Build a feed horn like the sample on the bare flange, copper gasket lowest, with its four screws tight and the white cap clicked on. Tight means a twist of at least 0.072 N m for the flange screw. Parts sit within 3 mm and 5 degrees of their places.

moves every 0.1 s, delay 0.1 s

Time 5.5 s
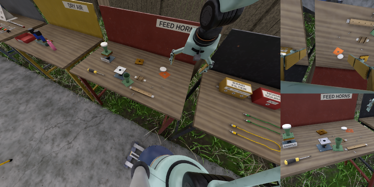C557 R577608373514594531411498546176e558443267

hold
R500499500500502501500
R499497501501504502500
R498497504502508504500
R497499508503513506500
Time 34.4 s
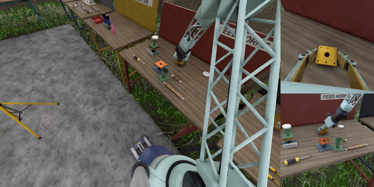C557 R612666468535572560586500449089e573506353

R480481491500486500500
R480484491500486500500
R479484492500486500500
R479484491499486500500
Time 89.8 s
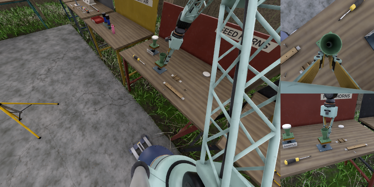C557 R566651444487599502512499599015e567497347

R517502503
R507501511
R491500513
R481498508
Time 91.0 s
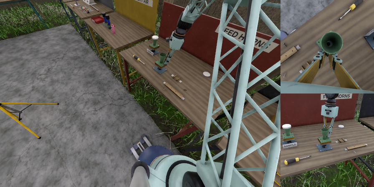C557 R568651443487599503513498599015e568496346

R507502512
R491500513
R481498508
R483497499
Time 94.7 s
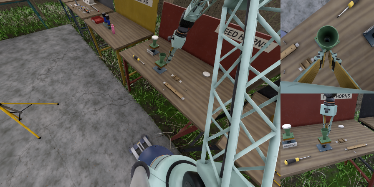C557 R570649445486599502513500599012e570499348

R502506498
R502506504
R499501507
R490498508
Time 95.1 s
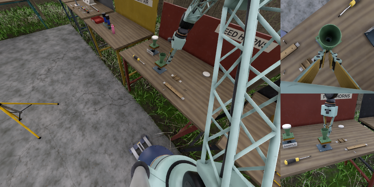C557 R571651445486599501513500599014e570499348

R481497506
R483497499
R493499492
R508501491
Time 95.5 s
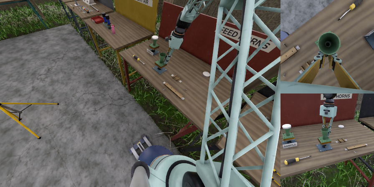C557 R565651444487599501513501599012e567499348

R519502495
R517502502
R507501509
R491500511
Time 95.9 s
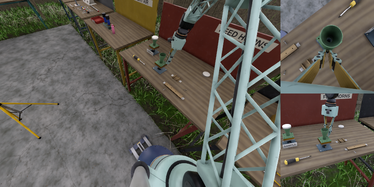C557 R571651444486599502513500599012e570498347

R481498506
R483498500
R494499493
R509501491
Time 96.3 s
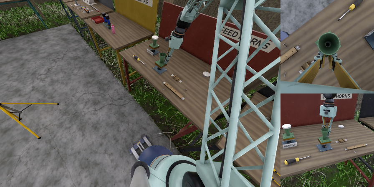C557 R565650445487599501513501599012e567499348

R519503495
R517503502
R506501509
R490499510
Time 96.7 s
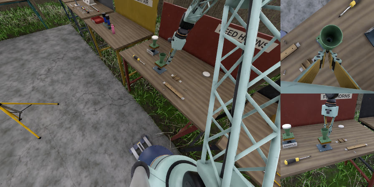C557 R571651444486599502513500599012e570498347

R481498506
R483498500
R494500493
R509501491
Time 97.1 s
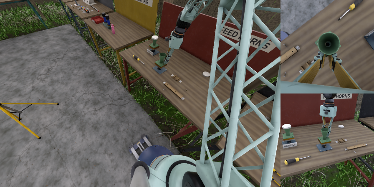C557 R565651445487599501513501599012e567499348

R519502495
R516502499
R508501502
R502501503
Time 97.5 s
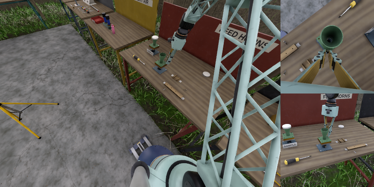C557 R571651444486599502513500599012e570497347

hold
hold
hold
R502499498499503501500
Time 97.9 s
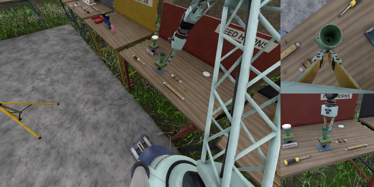C557 R571651444486599502513500599012e570498348

R505498496499507501500
R509498492497513502500
R512498487496518504513
R517500481494524506500
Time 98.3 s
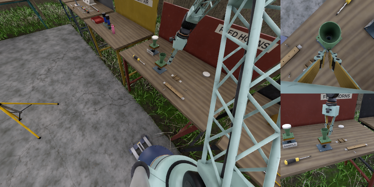C557 R573651441484599501527504596012e572498347

R518500476492529507500
R520502473489533507500
R520504472488534507500
R520505471487534508500
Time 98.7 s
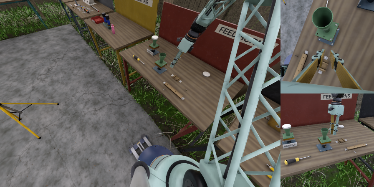C557 R582651431474597498566519573025e581495343

R519506470486534508500
R519507470485534508500
R518507470485533508500
R518507470484533508500
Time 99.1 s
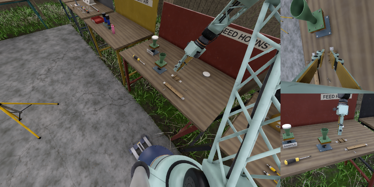C557 R590654418462592497589538524025e593495340

R517507470483532507500
R517508471483532508500
R517508471482532508500
R517508471482531508500
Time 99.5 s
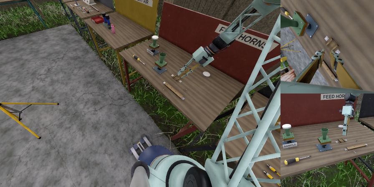C557 R597657405449586498582548469025e605496336

R516508472481531509500
R516509471481531509500
R516509472481530510500
R515508472480530510500
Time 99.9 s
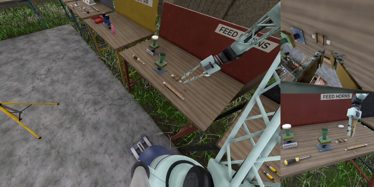C557 R604661392438578502549541423025e619499331

R516508472480529510500
R515508473481527510500
R514508476482525510500
R511507480484521509500
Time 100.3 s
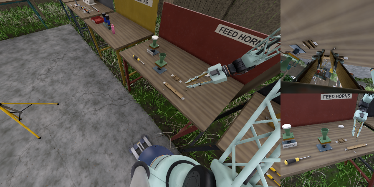C557 R611664380429570511504519402025e633503326

R508504484487516507500
R506503489491511505500
R504503493495507503500
hold
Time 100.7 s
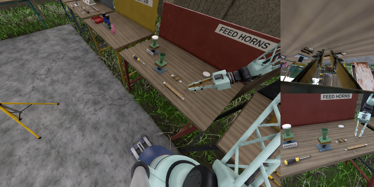C557 R615666374425564517480502402025e642506321

R500500499499500500500
hold
R500500500
hold
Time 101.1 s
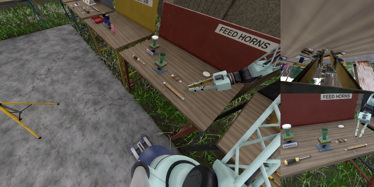C557 R615666374425564517478500402025e643506321

hold
hold
R498502501500500500492
R495504501500501500500
R492508501500502500500
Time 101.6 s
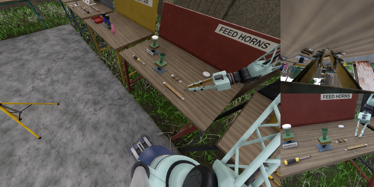C557 R614667374425564517478500402025e643506321

R491510501500503500500
R491510501
R493508501500501500500
R496505501
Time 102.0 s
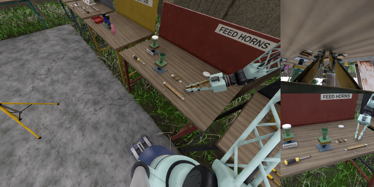C557 R610671374425564519476500403017e643508323

R498503501
R499501500
R499500500500501500482
hold
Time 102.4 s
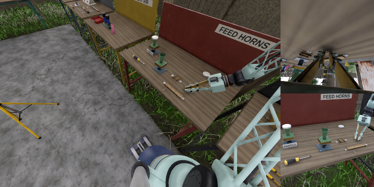C557 R609672375426564519475500403017e642509324

R500500500500500500500
hold
hold
hold
R499498501499498497500
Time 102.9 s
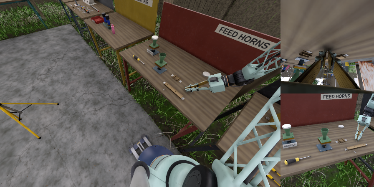C557 R609672375426564519475500403007e642509324

R497494502498495494500
R493490506497490490500
R490488509496486486500
R485485513495483481500
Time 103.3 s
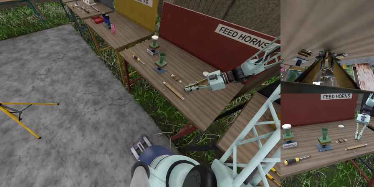C557 R608670376430570513482500402007e636504325

R483483516495481478500
R480484518496480476500
R479486519498481476500
R478486519499481477500
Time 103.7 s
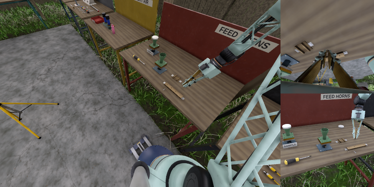C557 R601663382452588491508495400007e610492330

R477486520501482477500
R476488522502482477500
R474488522504482476500
R472487525507482477500
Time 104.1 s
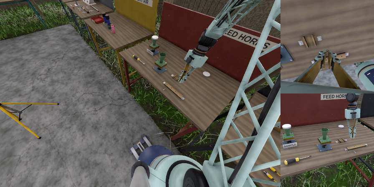C557 R592658390487598483532488406007e583484332

R470486526509481478500
R470487527511481481500
R469489526512482484500
R470489526512483486500
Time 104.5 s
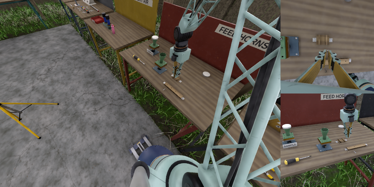C557 R580652401521598496553485416007e559478330

R470490526512484489500
R470490526512484492500
R470492527513484495500
R471494526512485497500
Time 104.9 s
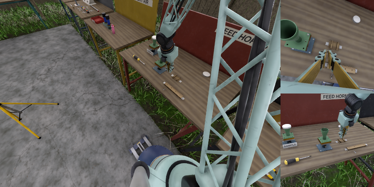C557 R567647413536591519569488429007e543475326

R473496526511486499500
R475497524510487500500
R478498522509488501500
R483500518506491502500
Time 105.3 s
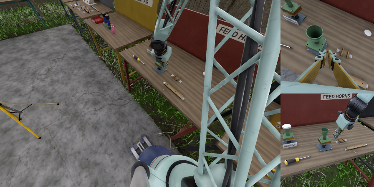C557 R555645424533586540582495443007e537475325

R489502512504494502500
R495502506
hold
hold
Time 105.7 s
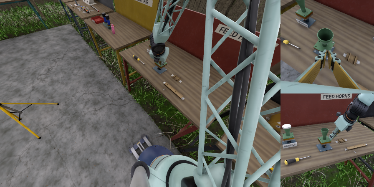C557 R550646429528583548587500451007e537476326

hold
hold
R500501500
R500503500
R501504500
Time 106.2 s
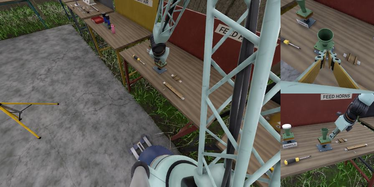C557 R550646429527583548587500451007e537476326

R501505500500499500500
R500505500
R500505500
R500505500
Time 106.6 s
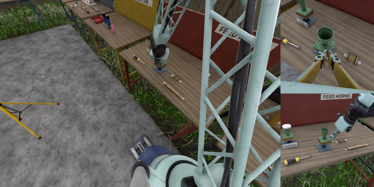C557 R550648429527583548587500452007e537477327

R500505500
R500505500
R500504500
R500504500
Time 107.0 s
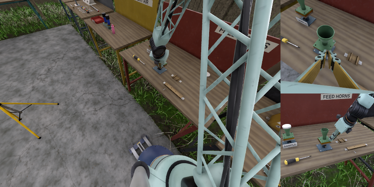C557 R550650429527583548587500451007e537478329

hold
hold
hold
R501500500498499501500
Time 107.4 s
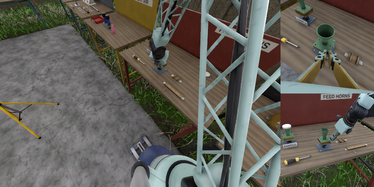C557 R550651429527583548587500451007e537479329

R501500500496497502500
R501500500495495503500
R501500500494494503500
R502500500494494503500
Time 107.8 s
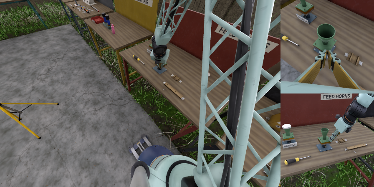C557 R550651429523586545589499455007e539478329

R502500500494495503500
R501500500495495503500
R502500500495495502500
R501499501495495502500
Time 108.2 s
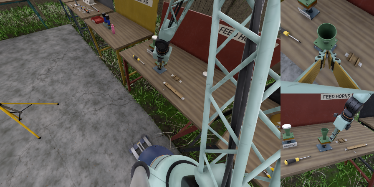C557 R551651429516591539593500462007e544478329

R501500501495495502500
R501500500495495502500
R501500500494495502500
R502500500492493503500
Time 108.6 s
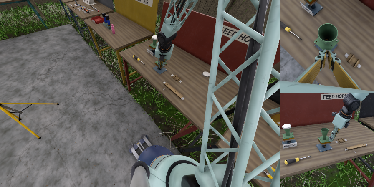C557 R552651429511594533595499469007e547478330

R502499501490492503500
R501499501490491503500
R501499501490491503500
R501499501492492502510
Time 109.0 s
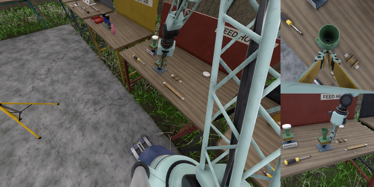C557 R552650430505598521598499480007e550481333

R500500501496496501505
hold
hold
hold
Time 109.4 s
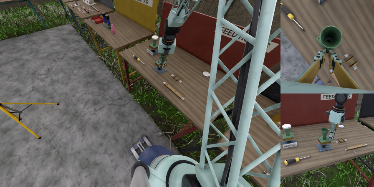C557 R552650430502599513599500487013e552483335

R501502500
R501503500
R500504500
R499503499
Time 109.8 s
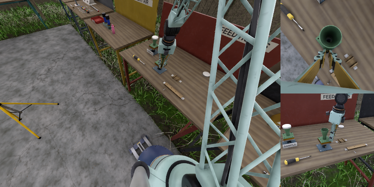C557 R552651430502599514599500487013e552483335

hold
R500502500
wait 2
R500500500
R501499499
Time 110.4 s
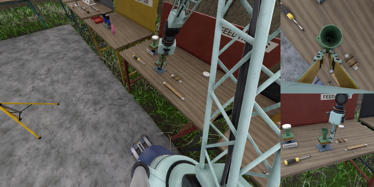C557 R552651430502599514599500487013e552483335

R505499499
R508499501
R508498510
R506497519
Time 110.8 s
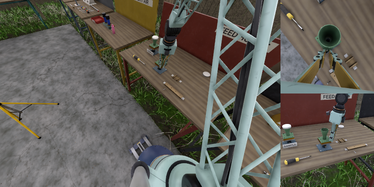C557 R554651430501599514599500488016e553483335

R497498517
R488498507
R487501492
R494503481
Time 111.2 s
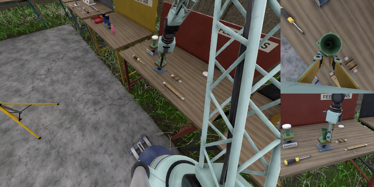C557 R552650435502599513599500487016e552486338

R503502483
R512500493
R513499509
R507498518
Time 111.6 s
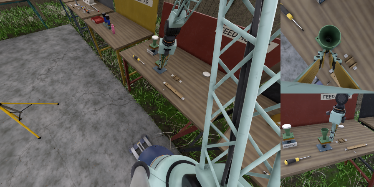C557 R554651430502599514599500488016e552483335

R497499517
R488500507
R487501492
R493503481
